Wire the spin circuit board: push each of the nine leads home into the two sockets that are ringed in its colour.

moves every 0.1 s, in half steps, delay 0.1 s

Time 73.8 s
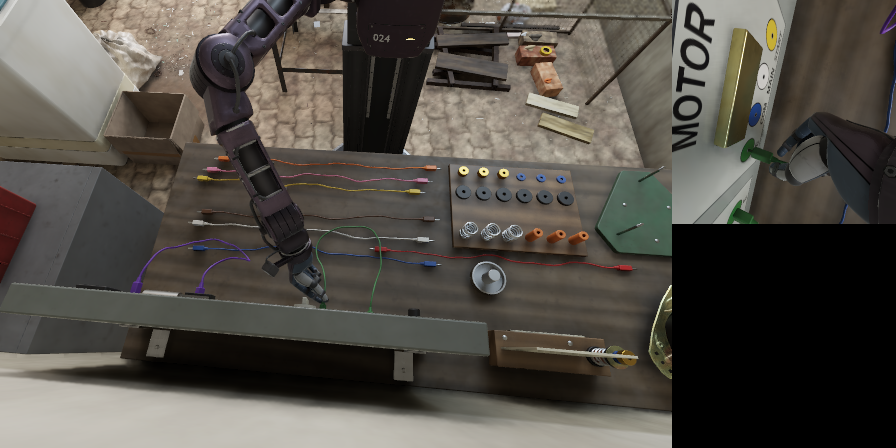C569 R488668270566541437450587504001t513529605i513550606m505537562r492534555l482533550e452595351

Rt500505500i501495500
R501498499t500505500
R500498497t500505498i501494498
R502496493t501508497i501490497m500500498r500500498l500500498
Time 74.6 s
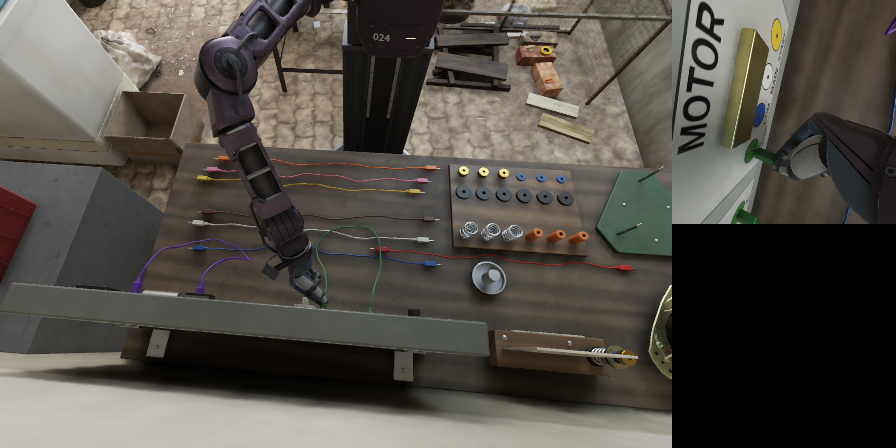C569 R488668269566542438450586505000t511533604i513547606m505537559r492533553l482533548e453598350

hold
R505498482497500500500m500500498r500501498l500501499
R507498480
R507494480
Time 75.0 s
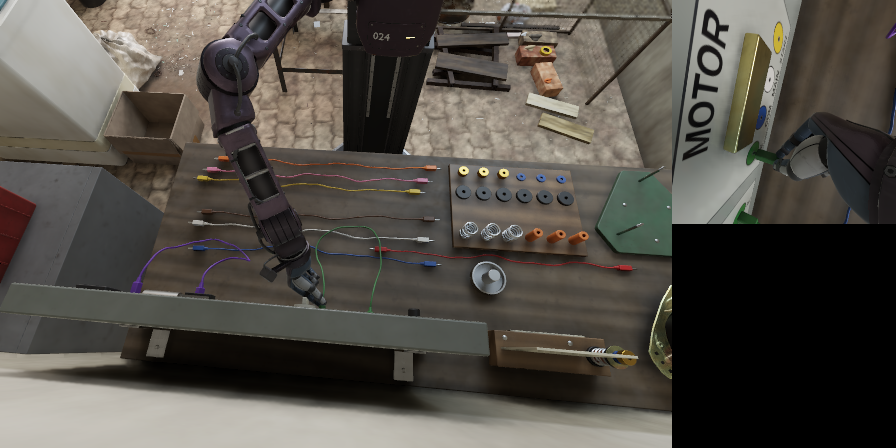C569 R488668268566542438450586505000t510534604i513548607m505537557r492534551l483533546e453599350

R508492479
hold
hold
hold
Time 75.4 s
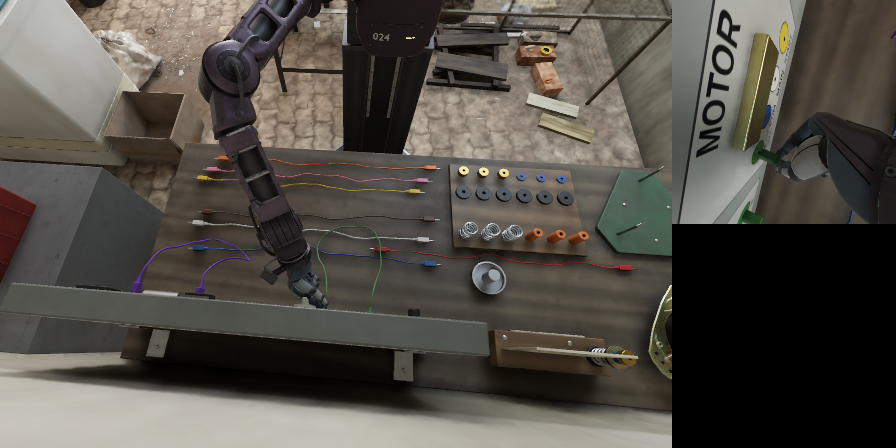C569 R488668267566542438450586504000t506533604i513549607m505537556r492534550l482534546e454598350

R505500490
R502500490
R499500490
R496498490
R499496490
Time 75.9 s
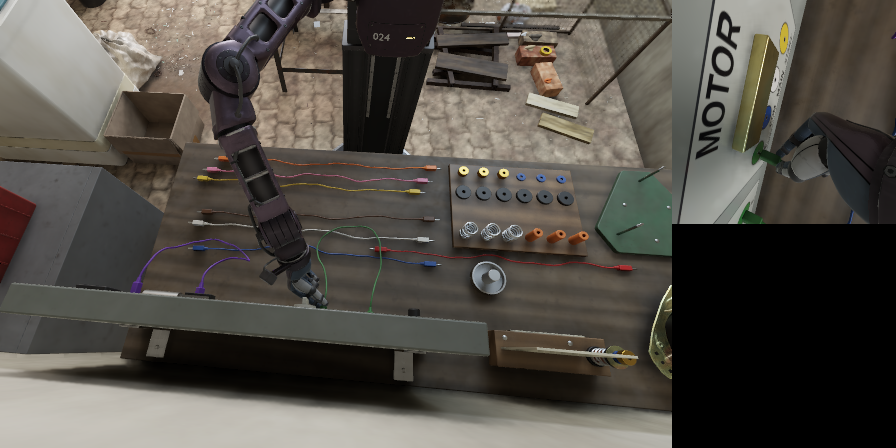C569 R488668267567541438450586504000t505533604i513549607m505537556r492534550l482534546e453599350

R502494490
R503496492
hold
R503500492
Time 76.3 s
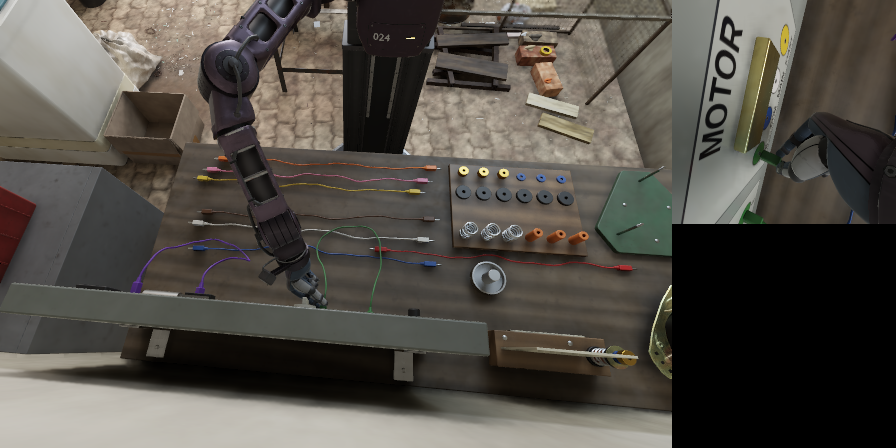C569 R487667267566541438450586504000t505532604i513549607m505537556r492534550l482534546e453599350

hold
hold
hold
R501498499t508506499i502490497
R503498506t508501500i501496498m500500502r500500501l500500501
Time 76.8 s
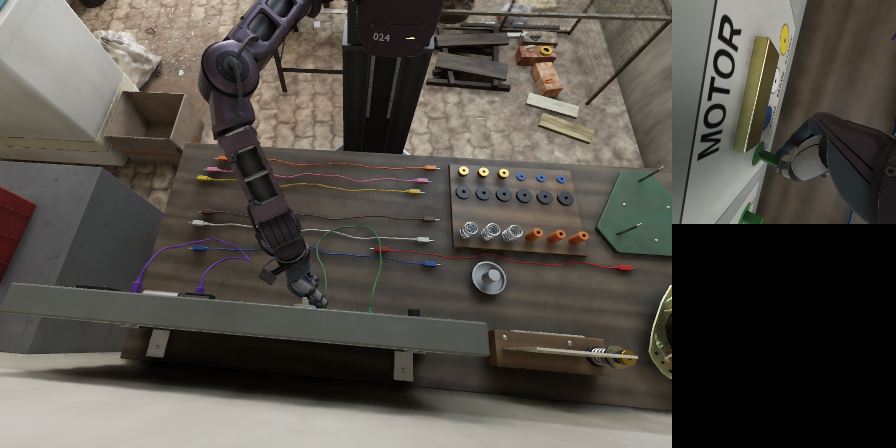C569 R487667267566541438450586504000t505532604i513548607m505537556r492534550l482534546e453598350

R504500507t507495501i500502499m500500505r500500502l500499503
R504500507t506494500i499505499m500500505
R505502512t505495500i499506499m500500504r500500502l500499503
R506506516t504496500r500500502
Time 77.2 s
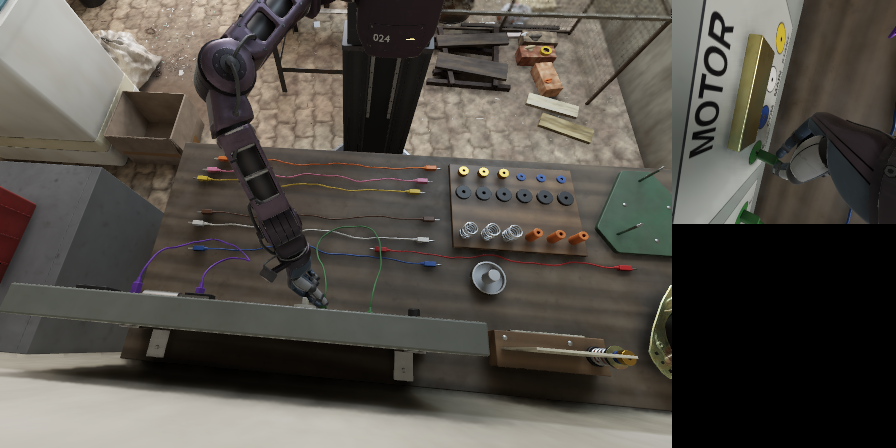C569 R488668268566541437450587504003t511527604i513551606m505537561r492534552l482533548e452597351

R504504513t501498500i500502500
Rt499500500r500500502
R503498503t499501500
hold
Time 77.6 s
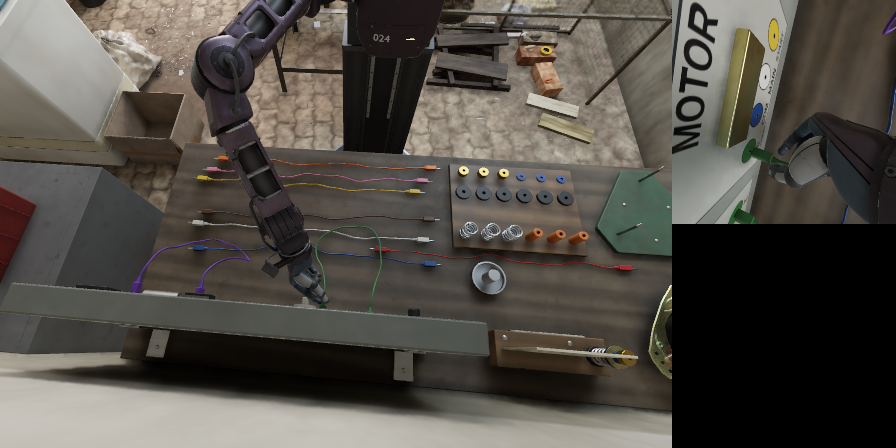C569 R488669270566541437450587504007t512525604i513553605m505537562r492534555l482532550e452596351

Rt500505500i500495500
hold
R504498502t500505500i500495500
Rt500504500i501494500
Rt500504500i501495500
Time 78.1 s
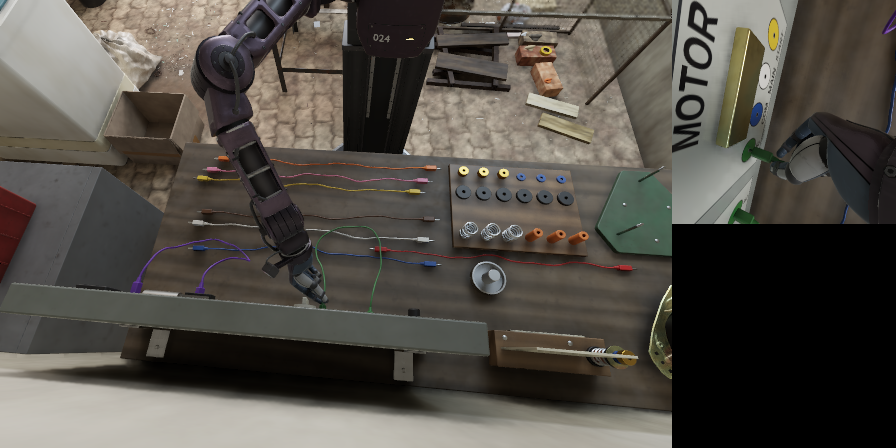C569 R488669270566541437450587504000t513530604i513549606m505537562r492534555l482532550e452596351

R503498500t500504500i501494499
R501498499t500504499
R500496494t501507497i501491497m500500498r500500498l500501498
R500496492t501508497m500500497l501500498
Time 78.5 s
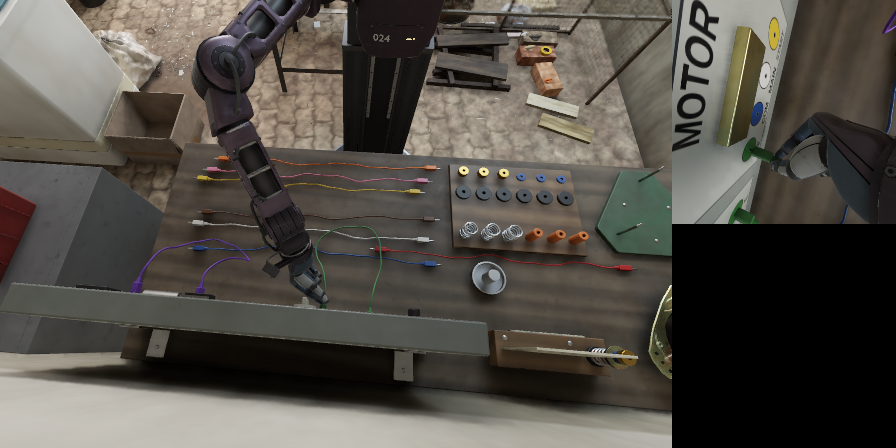C569 R488668270566541437450587504000t512532605i514546606m505537562r492534555l482532550e452597351

R501496486r500500498l501500498
R502496482t502507498m500500497r500500498l501500498
R499494482r500500498
R499494482
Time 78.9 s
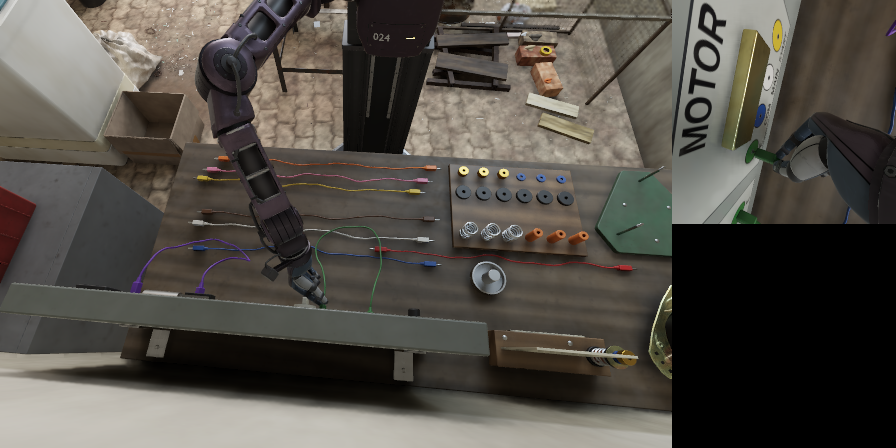C569 R488668269566542438450586504000t510532604i513547606m505537558r492534552l483533547e453598351

R502496482m500500498r500500498l500501499
R506500483
R508500488
R509496489
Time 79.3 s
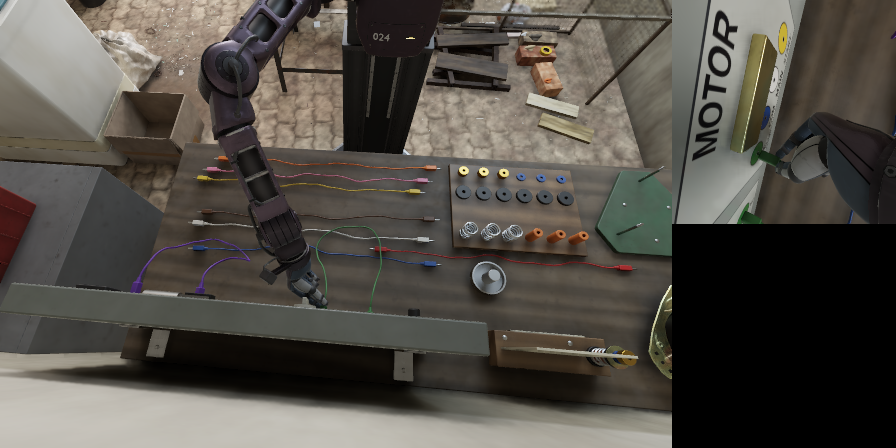C569 R488668267566541438450586504000t506532604i513547606m505537556r492534550l482534546e453599350

Rr499501499l500500499
hold
hold
R505498490
R503498489
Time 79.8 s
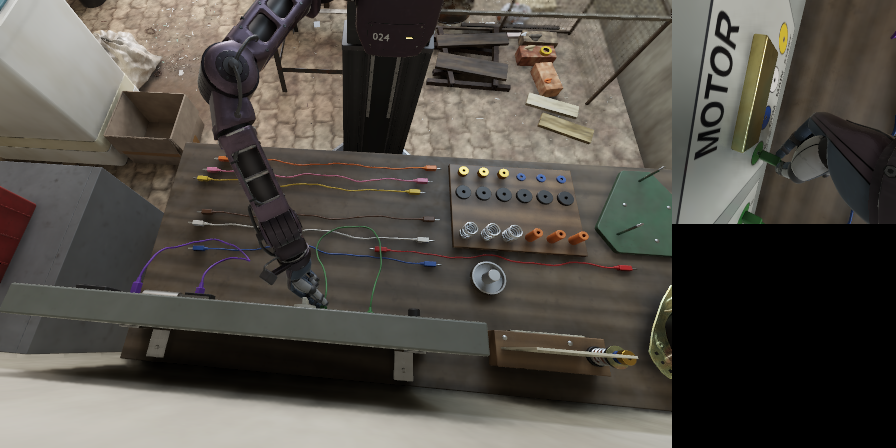C569 R488668267566542438450586504000t506532604i513548606m505537556r491535549l482534545e453599350

R500498489
R499496490
hold
R503494492
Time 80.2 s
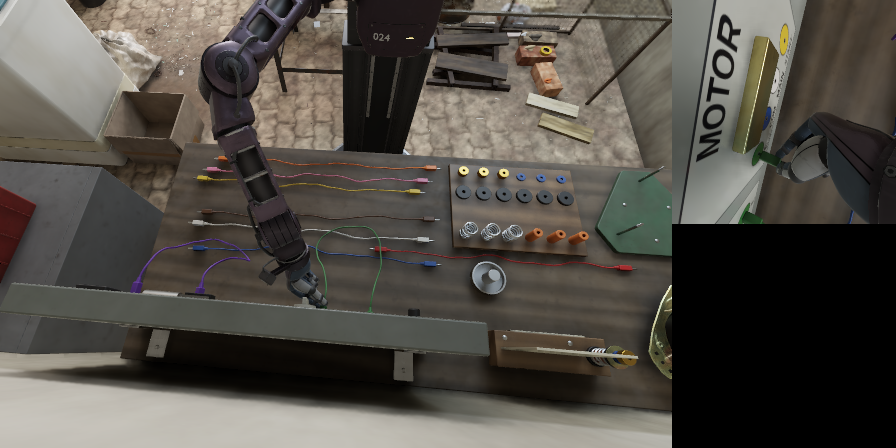C569 R487667267566541438450586504000t505532603i513547606m505537556r491535549l482534545e453599350

hold
R503498492
R503500492
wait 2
R503498497t508506499i501491497
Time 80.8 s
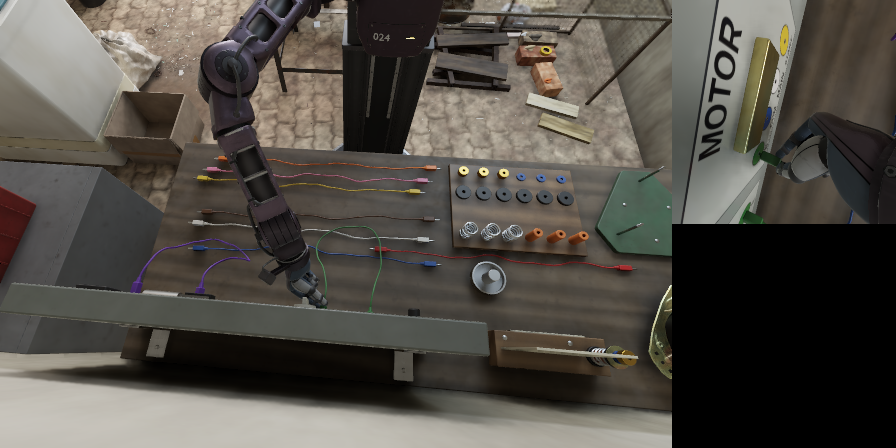C569 R487667267566541438450586504000t505532604i513547606m505537556r491535549l482534545e453599350

R503500506t508501500i501497498m500500502r500500502l500500501
R504500507t507496501i500504499m500500505r501498503l500499503
R505500509t506494500i499506499m500500506r500499505
R507502513t506495501i499507500
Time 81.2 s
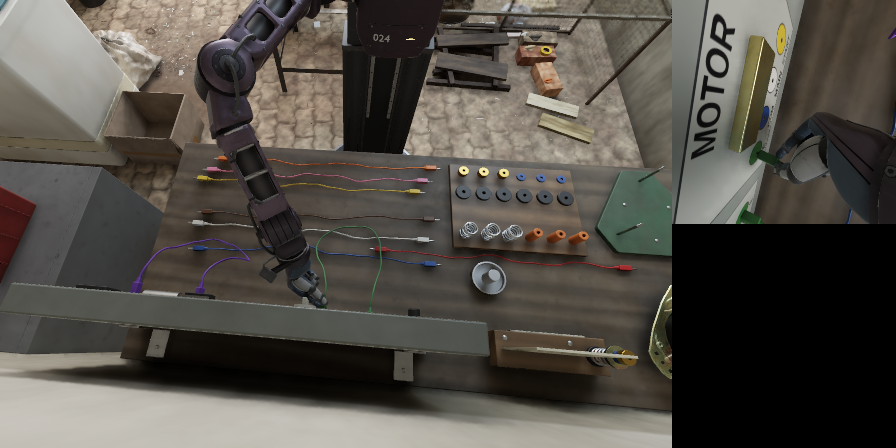C569 R488668268566541437450587504001t510529604i513550605m506537561r492533552l482533547e452597351

R506506516t504495500i499504500r500501503l500500501
R505504514t502498500r500500502l500500501
Rt499500500r500500501l501500501
Rl501500501
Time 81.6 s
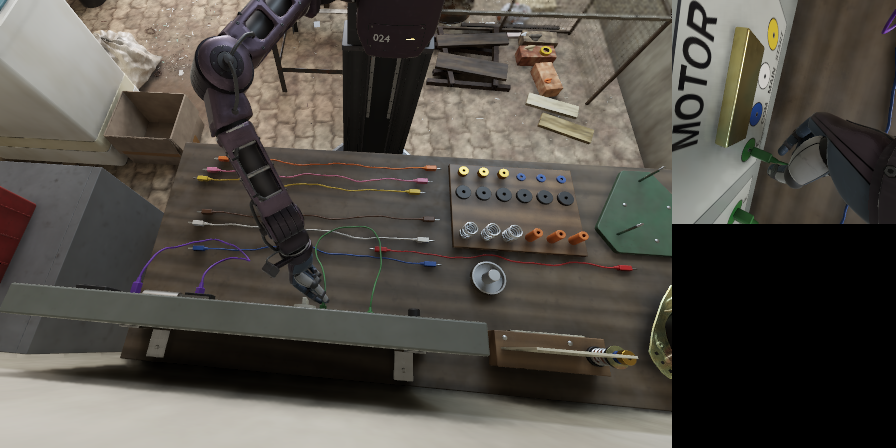C569 R488668270566541437450587504007t514525604i513553605m506537562r492534556l482533549e451596351

Rl501500501
Rt500505500i501496500l500500501
R503498500t500505500
R504498499t500505500i500496500
R506498500t500505500i500496500
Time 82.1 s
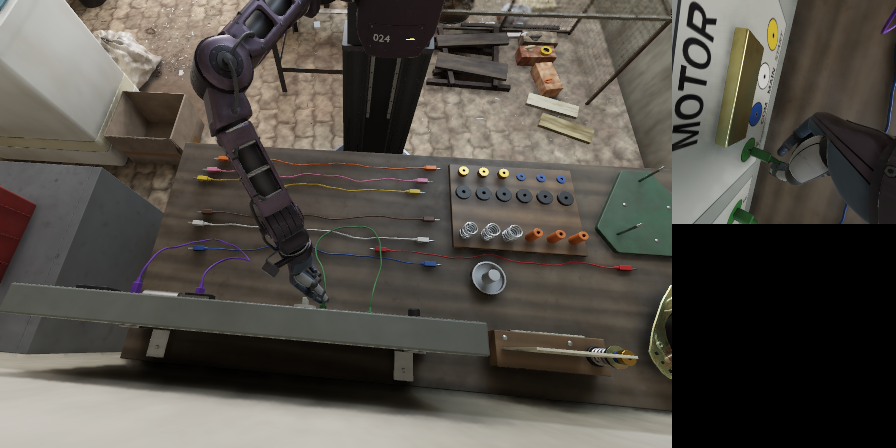C569 R488668270566541437450587504002t513529605i514550605m506537562r492534556l482533550e451596351

R504498502t500505500i500496500
Rt500505500i501496500
R501498499t500502499i500499499
R500498494t500507498i501493498m500500499r500500499
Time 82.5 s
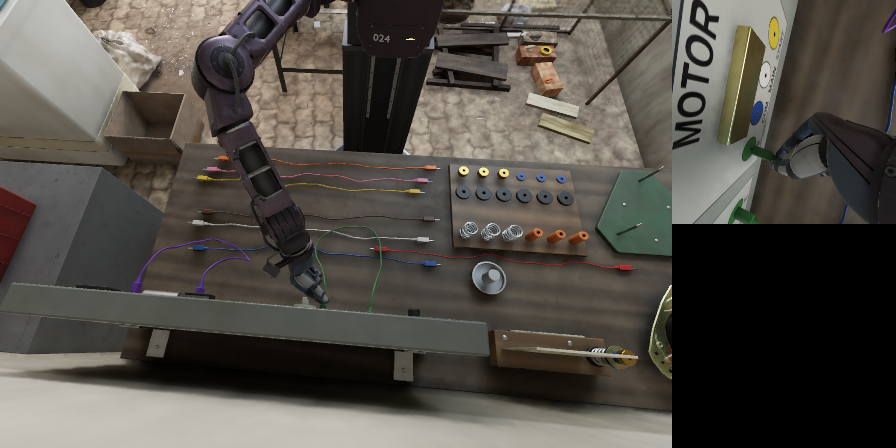C569 R489668270566541437450587504000t513532605i513548606m506537562r492534556l482533550e452597351

R500496492t501511496i502489496m500500497r500500497l501500498
R499496487
R499496482m500500497
R499494482m500500497r500500498l500500498
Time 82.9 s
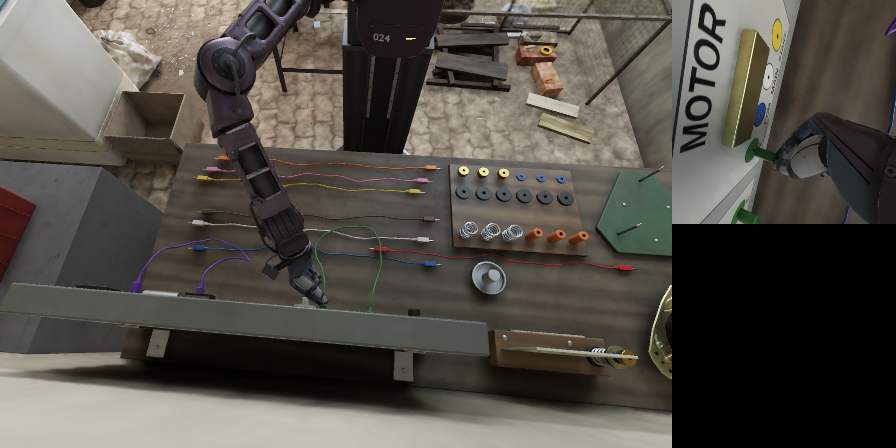C569 R488668269566542438450586504000t509534604i514548606m506537560r492534553l483533548e452599351

R501494483r500500498
R502498482t504508498i501490497m500500497r500500498l500500498
R508500482
R508496482i502490497m500500498r500501498l500501498
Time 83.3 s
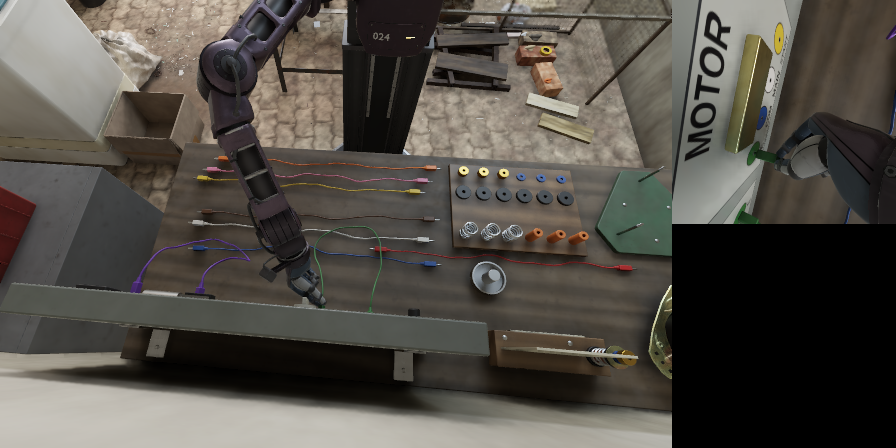C569 R487668268566542438450586505000t508534604i513548606m506537557r492533551l482533546e453599351

R509494481
hold
hold
hold
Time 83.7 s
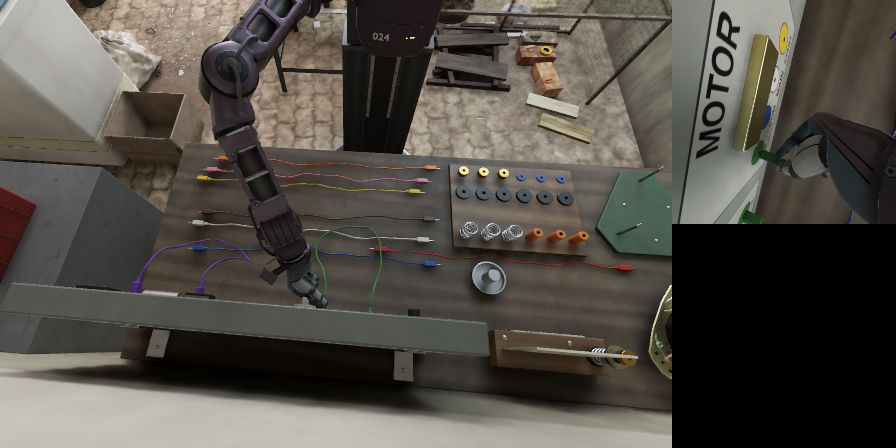C569 R488667267566542438450586504000t505534604i514549606m506537555r492534549l482534544e453599350

hold
R506498489
R505498490
R502498490
R499498490
R500496492
R503494492
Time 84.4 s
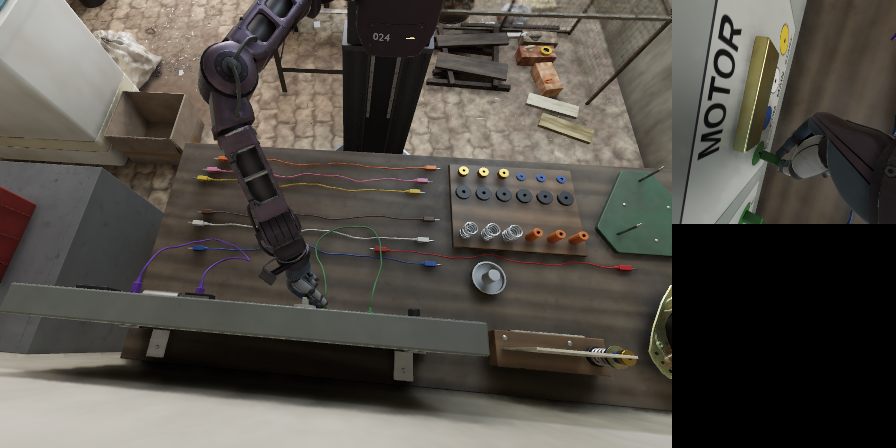C569 R487667267566541438450586504000t504534604i514548606m506537555r492534549l482534544e453599350

hold
R505498490
hold
hold
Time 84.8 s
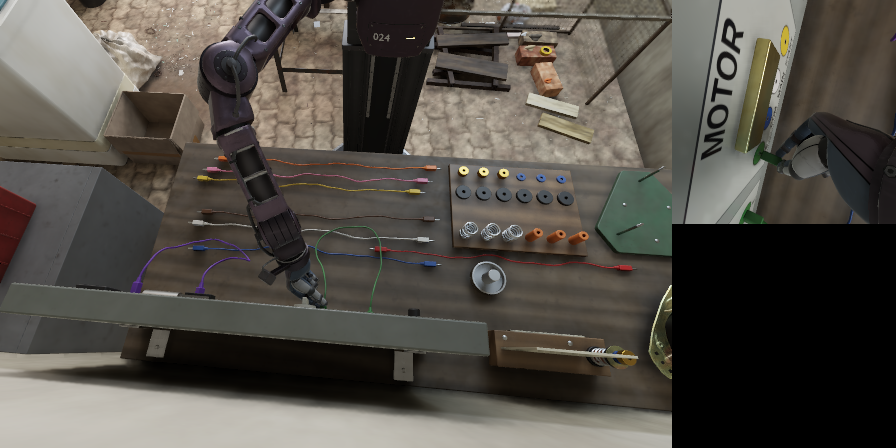C569 R487667267566541438450586504000t504534604i514548606m506537555r492534549l482534544e453599350

hold
R503498500t509507499i501491497r500501500l500500501
R503500506t509501500i500496498m500499502r500500502l500500502
R504502507t507494500i499503499m500498504r500500503l500499503
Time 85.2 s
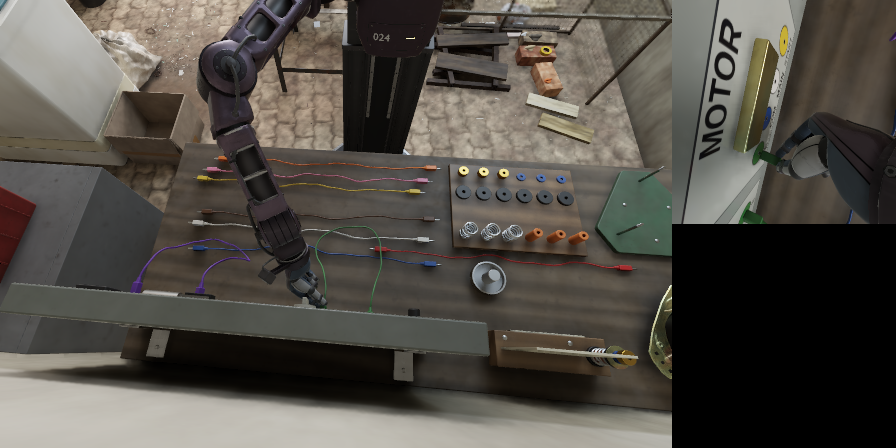C569 R487667267566541437450587504000t506534604i514548606m506537556r492535550l482534545e452598351

R504502507t506492500i499505499m500500506
R507504513t506492500i499506500m500500505l501499503
R506506516t504493500m500501503r500500502
R505504512t502497500
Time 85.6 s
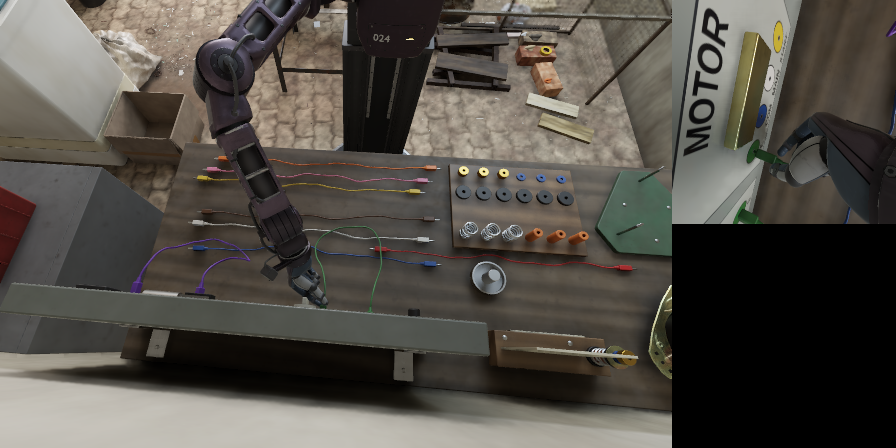C569 R488668270566541437450587504007t513525604i513553605m506536562r492534553l482533549e451597351

R503500506t499500500r500500502l500500501
Rl500500501
hold
Rt500504500i501496500r500499501
R504498502
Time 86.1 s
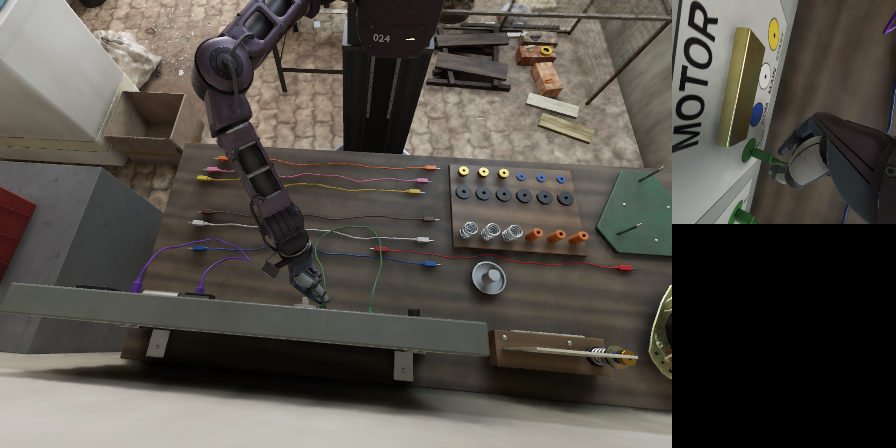C569 R488669270566541437450587504006t513525604i513553605m506537562r492534555l482533550e451597351

R506498503t500504500i500496500
Rt500504500i500496500
R504498502i500496500
R503498500t500504500i501495500
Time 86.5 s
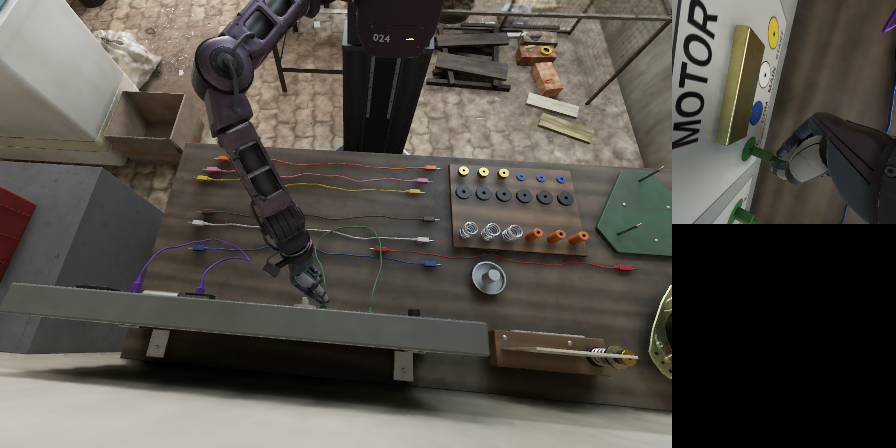C569 R489668270566541437450587504000t513530604i513548605m506537562r492534555l482533550e451597351

R501498499t500504500i501495500
R500498494t500500499i500499500
R500496492t501506498i501493497r500500499
R501496486t502511497i502488496m500500497r500500497l500500498
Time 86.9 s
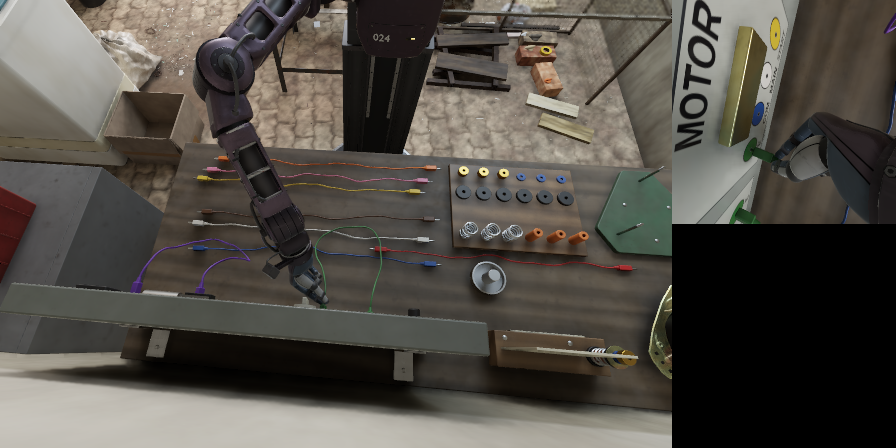C569 R488668269566541437450587504000t512531604i513546606m506537562r492534555l482533550e452598351

R501494483l501500498
R499494482
R499494482m500500497r500500498l501500498
R502496482t503509497r500500498
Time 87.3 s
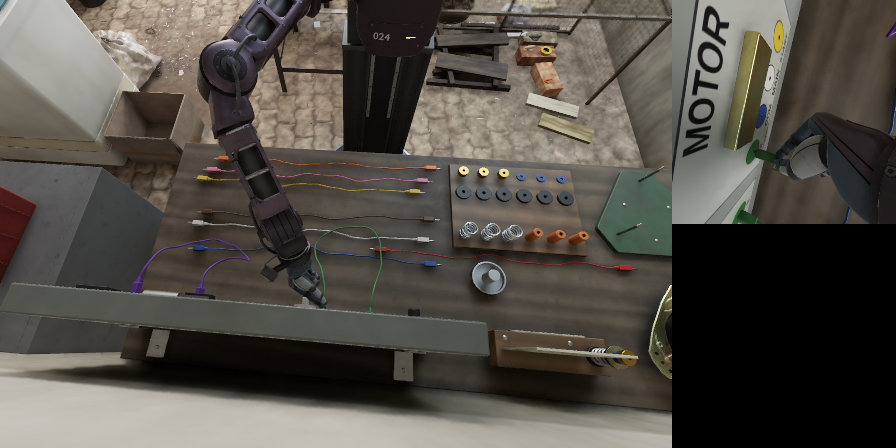C569 R488668269566542438450586505000t510534604i513548607m506537559r492533552l483533548e452600351

R504498480t503507498i502488496m500500497r500500498l500500498
R507496480
R508494479
R509494481m500501499r500501499l500501499
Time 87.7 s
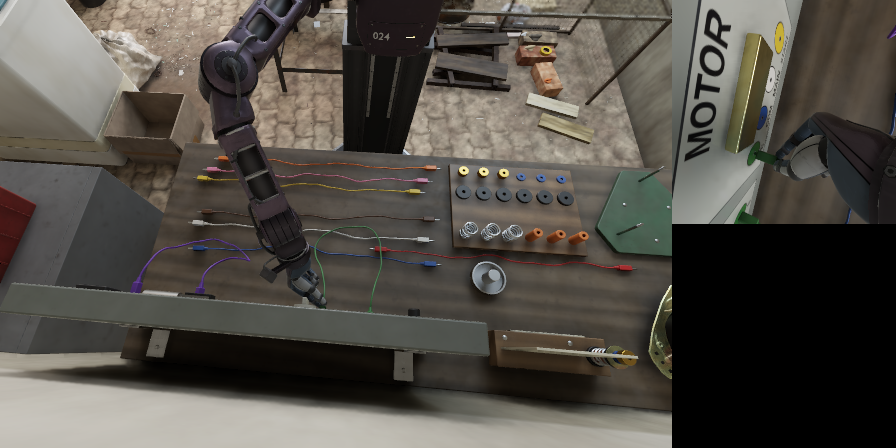C569 R487668267566542438450586504000t506534604i513547606m506537556r492533551l483533546e453600350

hold
hold
R509496489
R509494489r499501499l500501499
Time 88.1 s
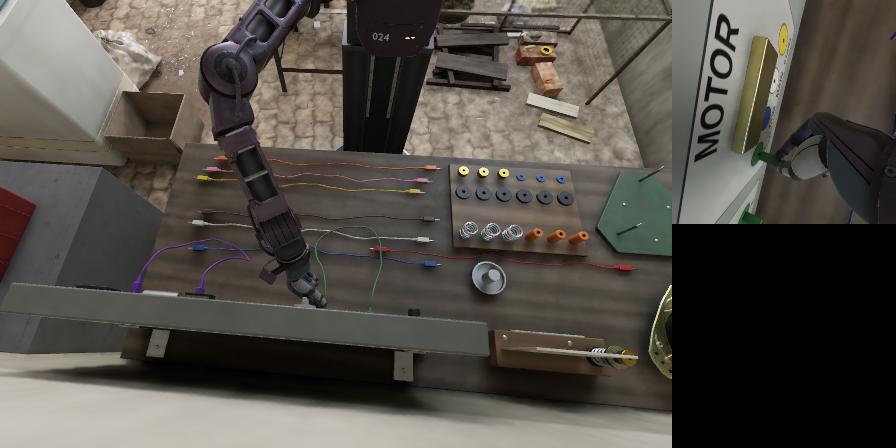C569 R487668267566542438450586504000t506534604i513547606m506538555r492534550l482534545e453600350

R506494489
R503494489
R505494490
R508492490
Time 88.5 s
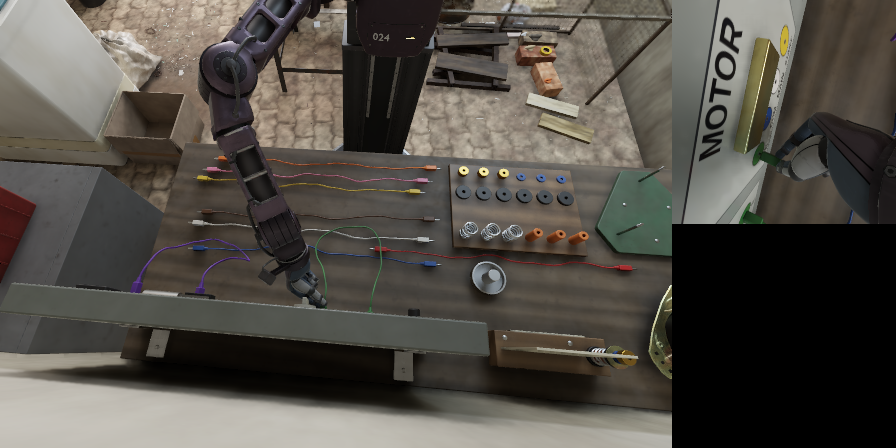C569 R487667267566542438450586504000t505534604i513547606m506538555r491535549l482535544e453600351

R508494490
R508498490
hold
hold
R506500497t506506499i502491497
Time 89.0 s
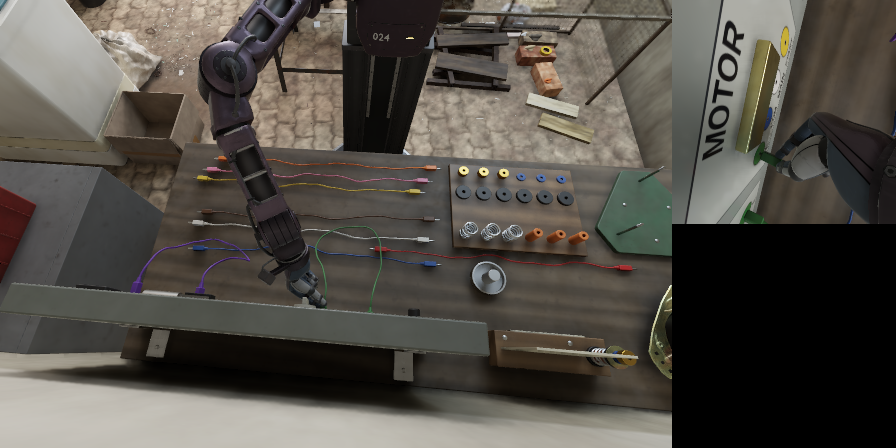C569 R487667267566541438450586504000t505534604i513547606m506538555r491535549l482535544e453599351

R504500504t502502500i500497499
R504500507t500499500i500501500
R505502509t499497500i499504500
R509506513t499495500i499505500
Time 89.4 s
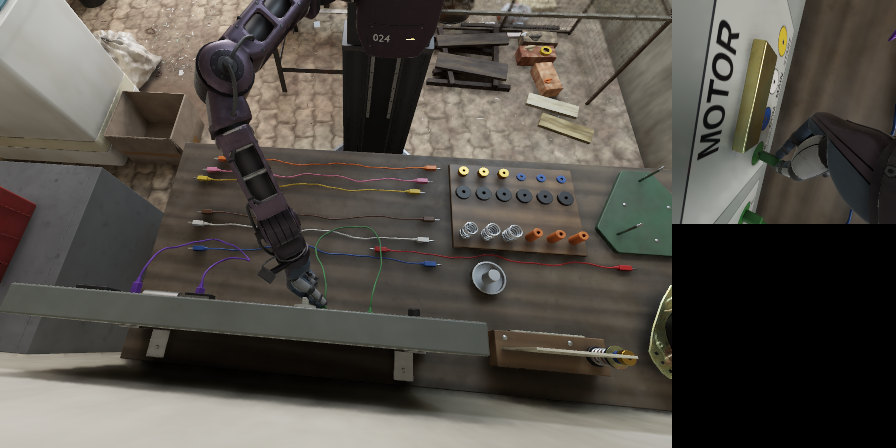C569 R487667268566541437450587504000t506532604i513548606m506538555r491535549l482535544e451598351

R509508516t503491500i499508499m500500502r500499502l500499502
R507504513t505493500r500499504l500499503
Rt506497500i500503499m500498504
Ri500499500m499499504r500500503l500500502
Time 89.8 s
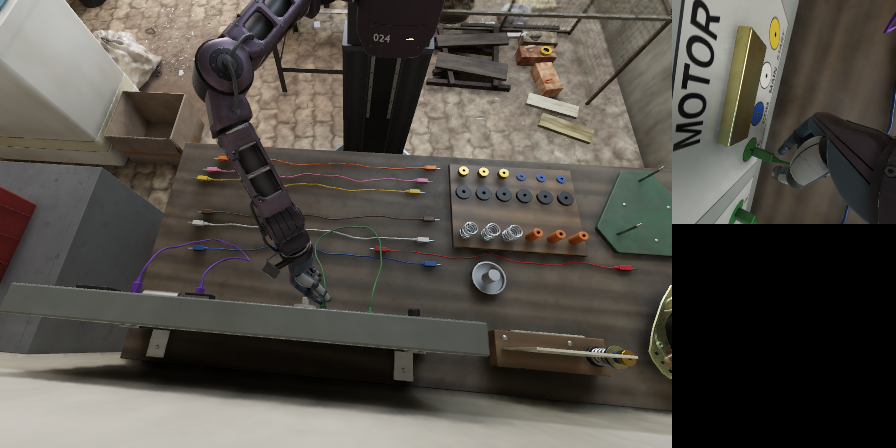C569 R488669270566541437450587504009t510524604i513555605m506537558r492534552l482534547e451598351

Rm499500504
Rt501505500i500495500m500500503r500500503l501499503
R504498502t501504500i501494500m500500502
Rt501504500i501494500
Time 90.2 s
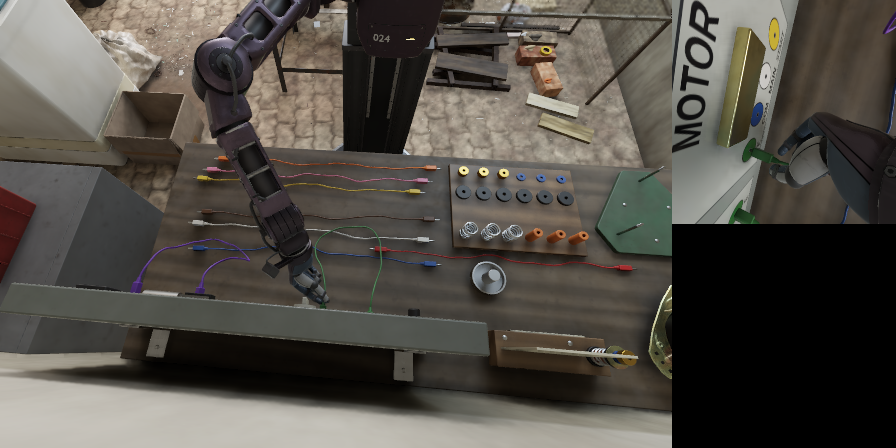C569 R488669270566541437450587504003t512528604i513551606m505536562r492534555l482533550e451598351

Rt500503500i500494500
R503498500t500503501i500494500
Rt500503500i501494499
R503498500i500498499
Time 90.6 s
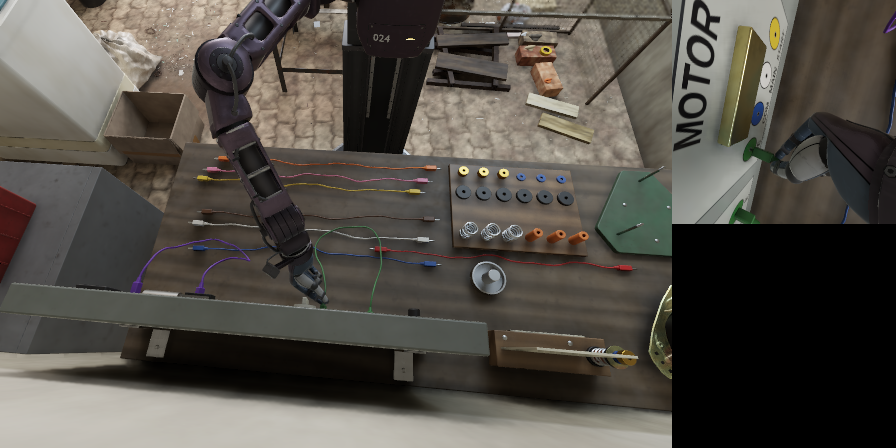C569 R489668270566541437450587504000t512530605i514546606m505536562r492534556l482533550e451598351

R502498496t500506498i501492497r500500499l500500499
R500496492t501510497i502488496m500500498r500500497l500500498
R501496486m500500497l501500498
R499494482l501500498
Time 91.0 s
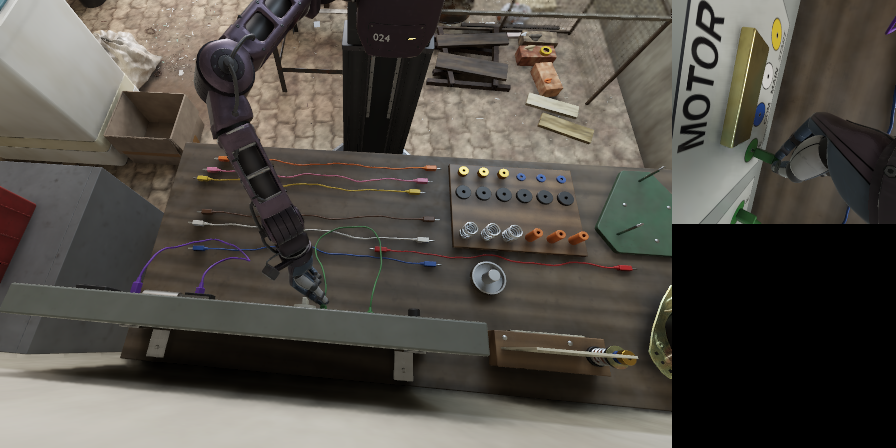C569 R488668269566541438450586504000t511531604i514545606m505536561r492534553l482533549e452599351

R499494482m500500497r500500498l501500498
R501494480t503509497i502488496r500500498
R504498480t503508498i502489497m500500497r500500498l500500498
hold
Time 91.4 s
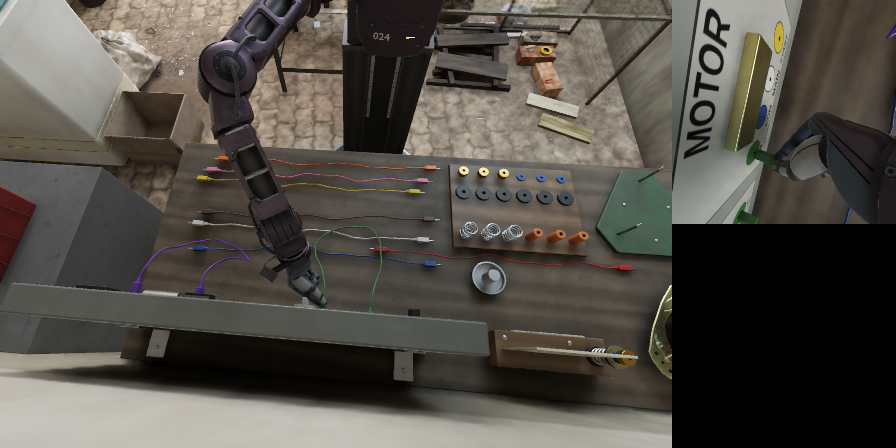C569 R487668268566541437450586504000t509534604i514543605m505537557r492534551l483533547e452600351

R512500486m500500498r500501498
R513498488
R515498489
hold
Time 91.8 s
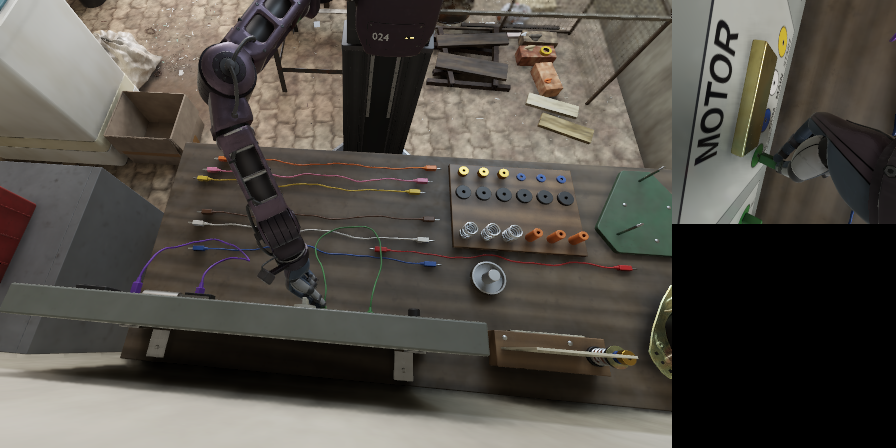C569 R487668267566541437450586504000t506533604i515541605m505537556r492535550l482533546e452600351

hold
R509498498t503503499i500497499
R504500504t501500500i500501500
R505502506t500498500i500502501
R508500509t500496500i500505501
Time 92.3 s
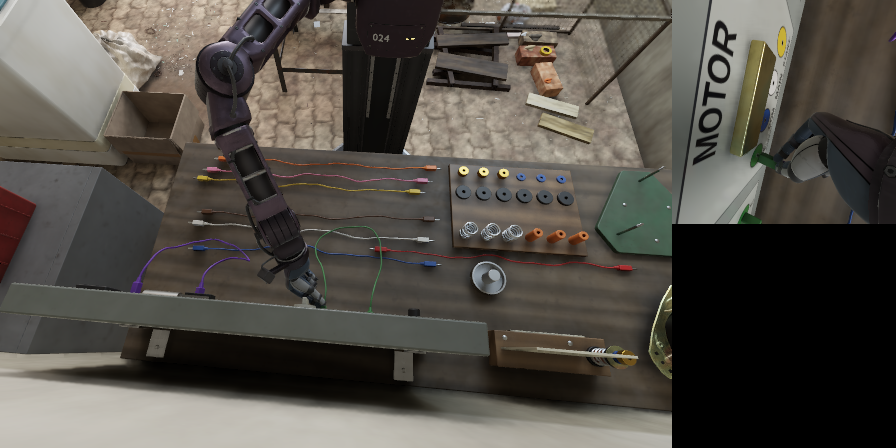C569 R487668268566541437450586504000t507532604i515541605m505537556r492535550l482533546e451599351

R512502513t501489500i498512501m500500502r500500501l500500501
R513506518t504489500i498516499m500500504r500500502
R511504515t505495501i498515498m500500505
R505500506t504501501i499507499m500500502r500500502l500500501e501492499
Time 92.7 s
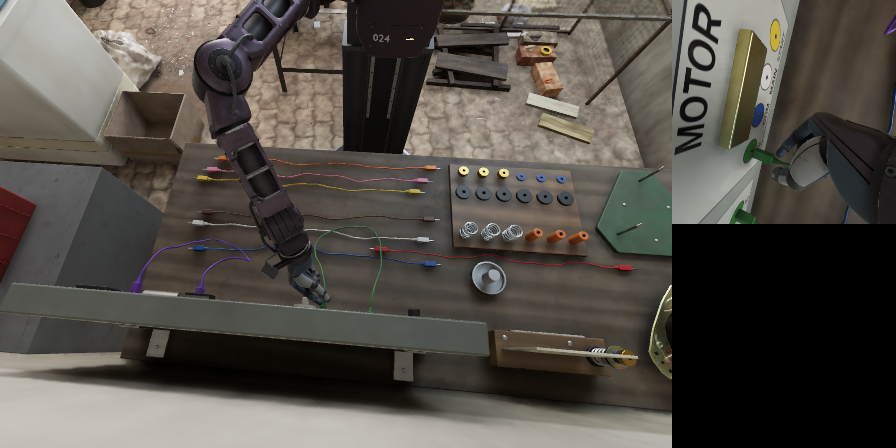C569 R488669270566541437450587504011t510522604i513555605m505536559r492534551l482533546e451598352

Ri499499501m500500502l500500501
Ri500496501m500500502r500500502l500500501
Rt501501500l500500501
Rt501506500i501494500r500499503l500500503
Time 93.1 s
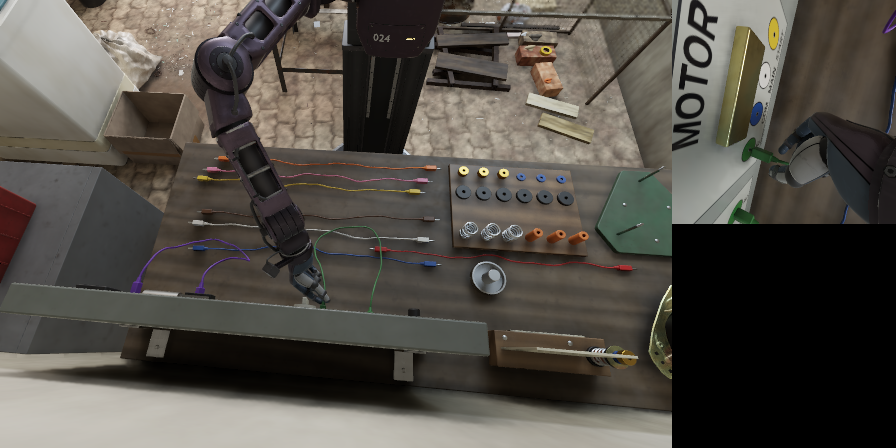C569 R488669270566541437450587504007t512525605i513554605m505536561r492534553l482533548e451597351

R504498499
R506498497t500506500i500494500m500500501
Rt500506500i500494500
R503498500t500505500i500494500
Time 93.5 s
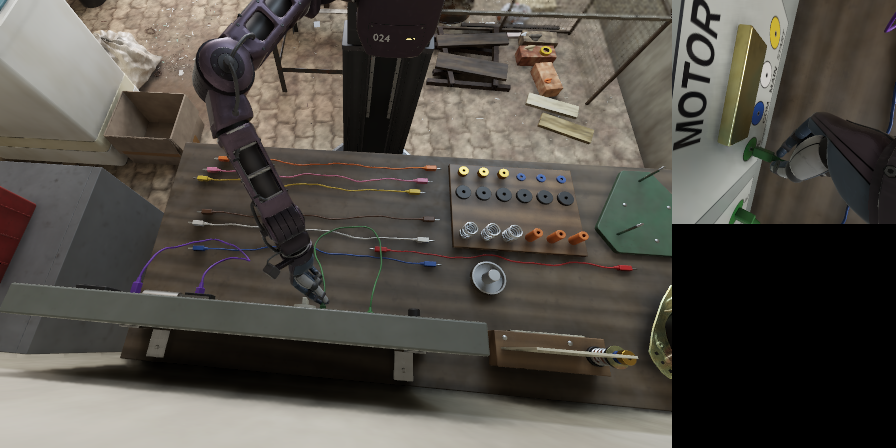C569 R489669270566541437450587504000t512531605i513548606m505536562r492533556l482533550e451597351

hold
R503498500t501508498i502492498m500500499r500500499l501500499
R501498499t501512496i502487496m500500497r500500498l501500498
R500496497r500500497
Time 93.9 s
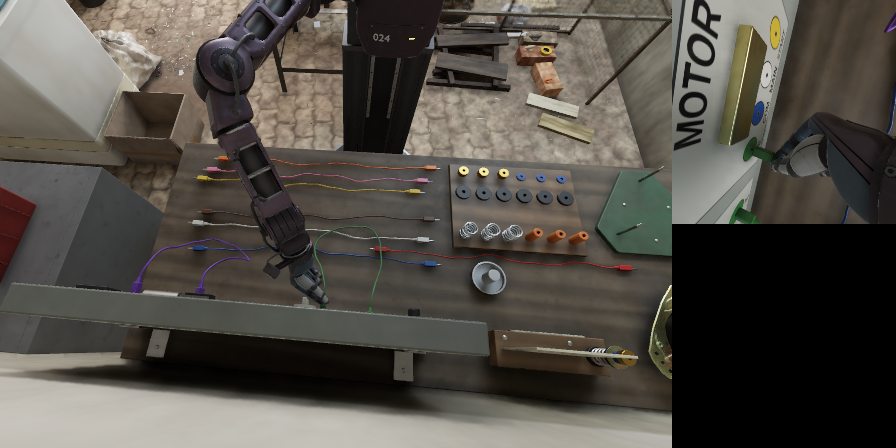C569 R489669270566541437450587504000t512533605i514547606m505536561r492533555l482533549e452598351

R500496494m500500497l501500498
R500496492m500500497r500500497l500500498
Rl500500498
hold
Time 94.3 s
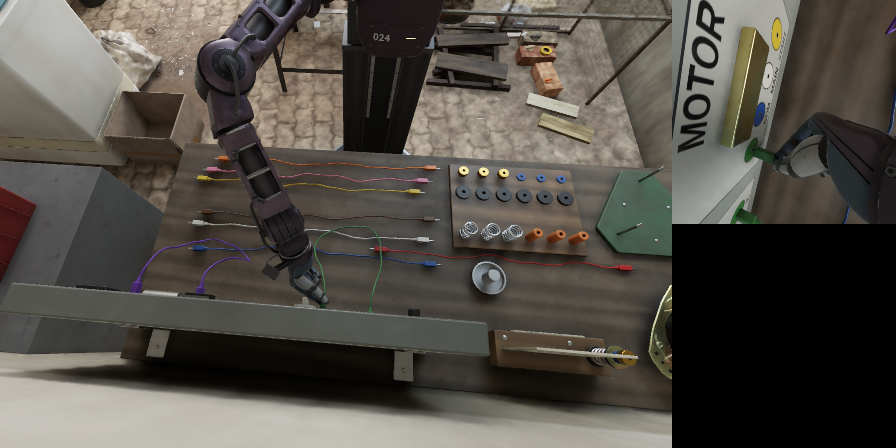C569 R488668269566541438450586504000t510533605i513547606m505536558r492533551l482533547e452598351

Rm500500497r500501498l500501498
hold
Rt503514496i502486495
Rt504516495i503484494m500501498r500501498l500501498
R502496496
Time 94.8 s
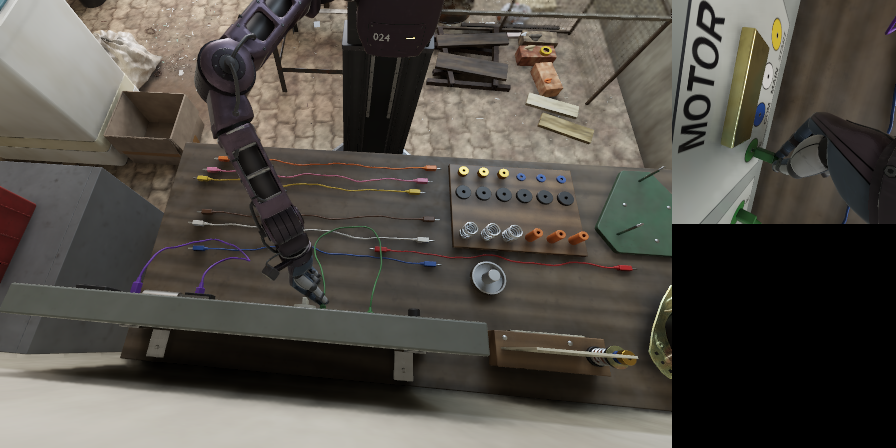C569 R488668269566541438450586504000t510533605i513547606m505536555r492534550l482534545e452598351

R500496497i503483494
R500496494m500501499r499501499l500501499
R502496490t502515494i501482493
R503494489t502516494
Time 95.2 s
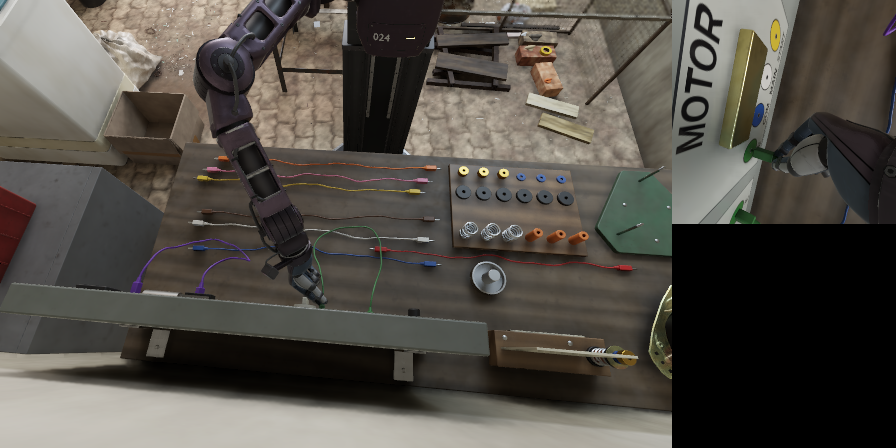C569 R488668270566542438450586504000t511534605i516547607m505538553r492535548l482535543e451598351

R505494487
R505496487
hold
hold
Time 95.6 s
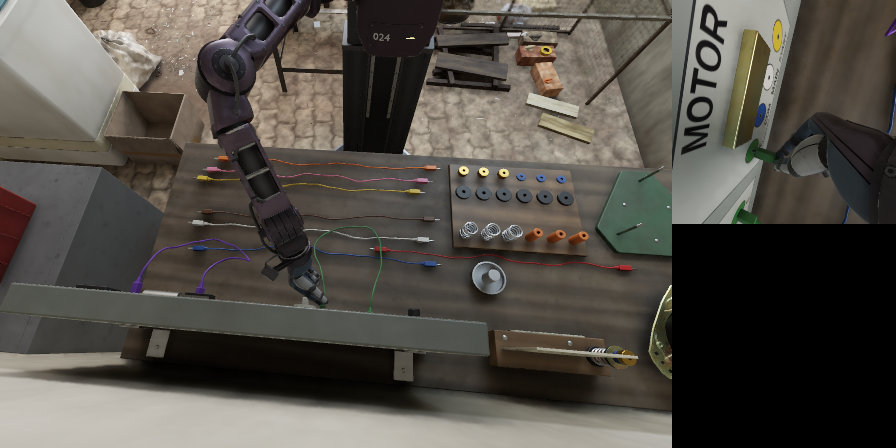C569 R488668269566542438450586505000t509534605i513547607m505538553r491536547l482535543e452599351

R502494490
hold
R502494487
R502494487
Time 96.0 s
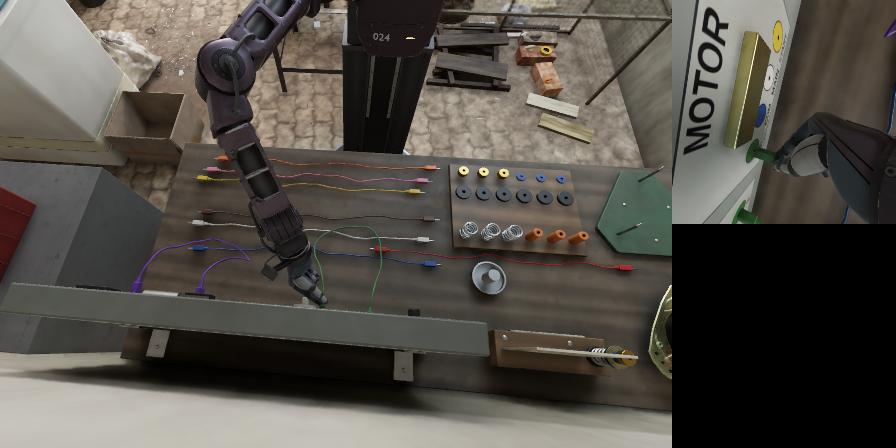C569 R488668269566542438450586505000t509534605i513547607m505538553r491536547l482535543e452599351

R505494485
R506494483
R506496483
R504498483
